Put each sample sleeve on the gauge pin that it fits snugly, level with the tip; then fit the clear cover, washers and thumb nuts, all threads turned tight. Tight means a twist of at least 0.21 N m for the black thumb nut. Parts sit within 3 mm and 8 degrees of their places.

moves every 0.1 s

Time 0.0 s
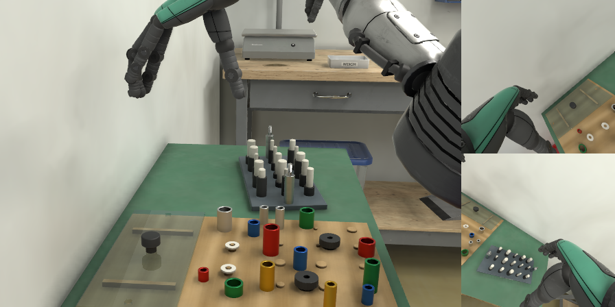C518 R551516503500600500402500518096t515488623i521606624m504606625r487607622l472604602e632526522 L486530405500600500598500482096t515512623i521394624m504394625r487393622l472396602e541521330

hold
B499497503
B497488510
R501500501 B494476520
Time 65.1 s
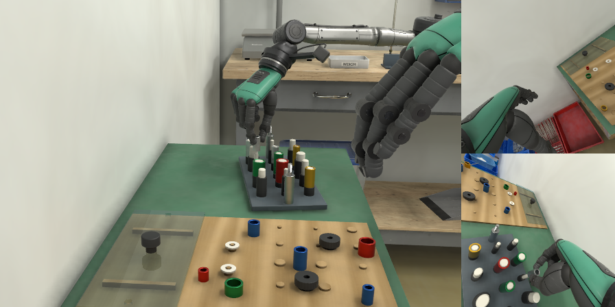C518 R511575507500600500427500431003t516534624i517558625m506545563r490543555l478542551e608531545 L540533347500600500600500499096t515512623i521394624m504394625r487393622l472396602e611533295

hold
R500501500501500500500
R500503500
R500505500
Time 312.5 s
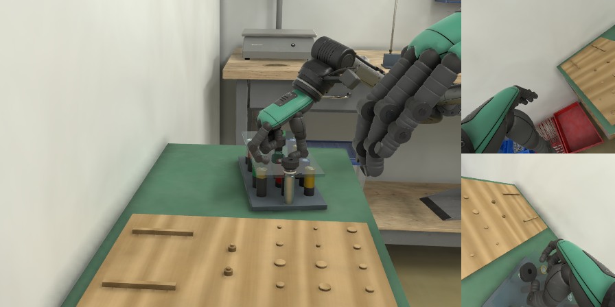C518 R520581479500600500405500470024t514519606i517572608m506544563r490542556l478542551e603564538 L540533347500600500600500499096t515512623i521394624m504394625r487393622l472396602e611533295

R511499485i500501500m500499507l500498504
R510500482t505501500r500500504l500499502
R501500479t507502499r500500502l500500502
R496500481t506503499m500500501
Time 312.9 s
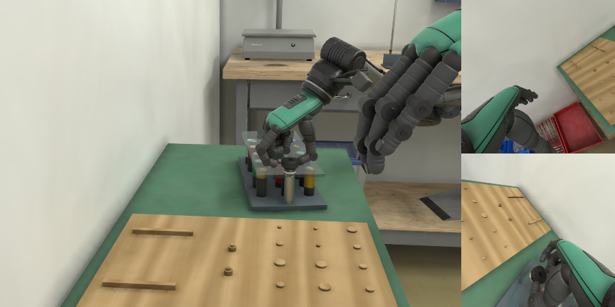C518 R524581474500600500405500470025t516518608i517573608m506543570r490541562l478540555e602565537 L541532348500600499600500499096t515512623i521394624m504394625r487393622l472396602e611533295

R513501493r500500501
R533501507t501504499l501500501
R524499513t499500500m500500501r500500502l501500501
R501499512t498499500m500500502l500500502
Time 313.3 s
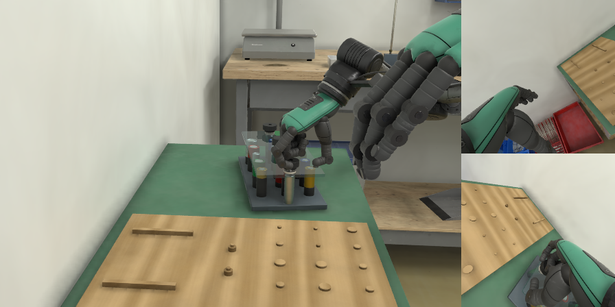C518 R531581473499600499405499470022t519522606i517575609m506543571r490541563l479540557e608562541 L540533347500600500600500499096t515512623i521394624m504394625r487393622l472396602e611533295

R490500515r500500502
R491500520i499497499
R500500521i499494498l501499501
R504500518
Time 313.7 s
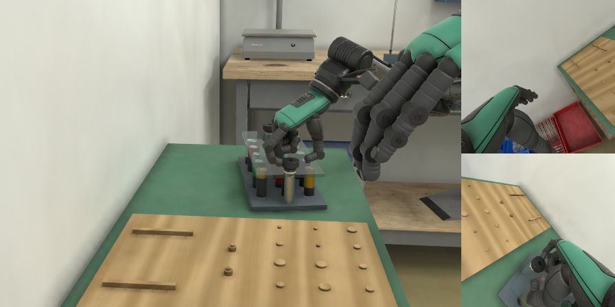C518 R528581479500600500405500470025t517521606i516579609m506543573r490541565l478540558e610560542 L540533347500600500600500499096t515512623i521394624m504394625r487393622l472396602e611533295

R486500506i500491498
R467500494i501491498
R477500487i500498500m500500501
R500500487i500502500
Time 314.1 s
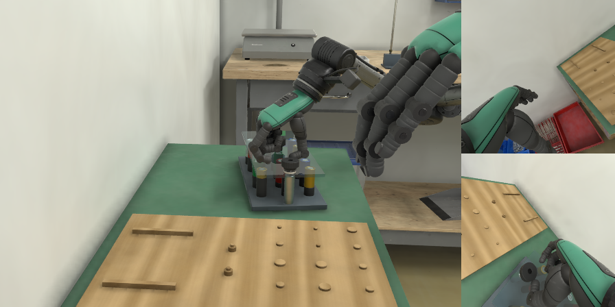C518 R521581480500600499405500470021t516520606i517570607m506543573r490541565l479539559e604564538 L541533347500600500600500499096t515512623i521394624m504394625r487393622l472396602e611533295

R510500485i500503501
R508500481t505501500
R500500478t506502500
R496500482t505502499
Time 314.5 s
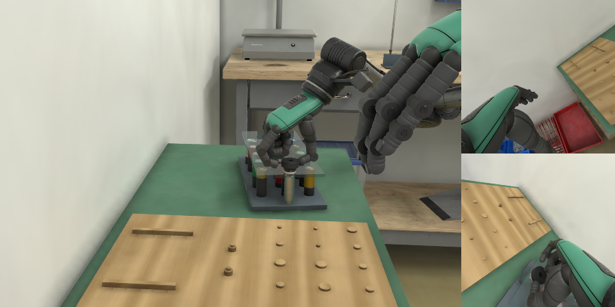C518 R524581473500600500405500470025t517518608i517572608m506543574r490541565l479539559e602566537 L541532348500600499600500499096t515512623i521394624m504394625r487393622l472396602e611533295

R513501494t503504498
R532501508e530482521
R524499513t499501500r500500501l500500501
R502499512t498499500
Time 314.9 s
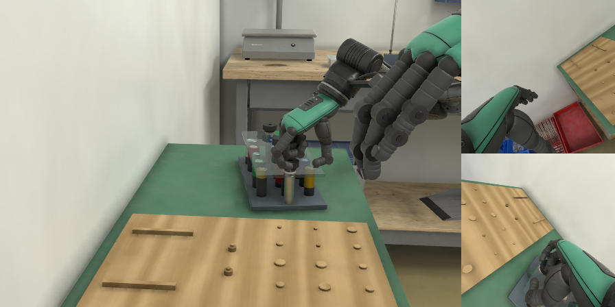C518 R531581473499600500405499470023t519522606i517576609m506543574r490541565l479539559e608562541 L540533347500600500600500499096t515512623i521394624m504394625r487393622l472396602e611533295

R490500514i499497499
R491500519i499497499
R500500521t499500500i499495498
R503500519i499492498
